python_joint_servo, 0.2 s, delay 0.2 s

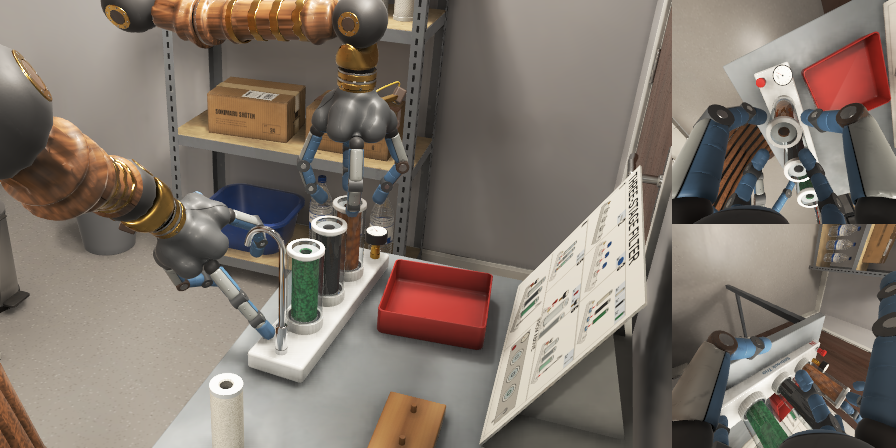R joints 24 45 -134 91 -17 -36 106, 418 186 936, 35 62 -71, 73 29 62, 56, tips 0 -38 179, 146 0 157, 0 38 179, -146 0 157. L joints 69 25 -85 97 25 -98 -149, 588 283 1035, 0 0 -100, 98 19 0, 72, tips 0 46 179, 46 0 179, 0 -46 179, -46 0 179. Torso joints 725. Camera 708 -838 1564, -11 88 -46, 99 15 4
right.servo_j([0.420, 0.779, -2.341, 1.588, -0.293, -0.630, 1.856])
right.gripper.move(0.056)
right.move_thumb(0.000, -0.038, 0.179)
right.move_index(0.146, 0.000, 0.157)
right.move_middle(0.000, 0.038, 0.179)
right.move_ring(-0.146, 0.000, 0.157)
left.servo_j([1.197, 0.432, -1.482, 1.689, 0.431, -1.714, -2.608])
left.gripper.move(0.072)
left.move_thumb(0.000, 0.046, 0.179)
left.move_index(0.046, 0.000, 0.179)
left.move_middle(0.000, -0.046, 0.179)
left.move_ring(-0.046, 0.000, 0.179)
torso.move(0.725)

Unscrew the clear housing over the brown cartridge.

right.servo_j([0.420, 0.753, -2.334, 1.541, -0.315, -0.600, 1.860])
right.gripper.move(0.057)
right.move_index(0.147, 0.000, 0.158)
right.move_middle(0.000, 0.039, 0.179)
right.move_ring(-0.146, 0.000, 0.158)
left.servo_j([1.198, 0.425, -1.492, 1.651, 0.422, -1.674, -2.616])
left.gripper.move(0.073)
left.move_index(0.047, 0.000, 0.179)
left.move_middle(0.000, -0.047, 0.179)
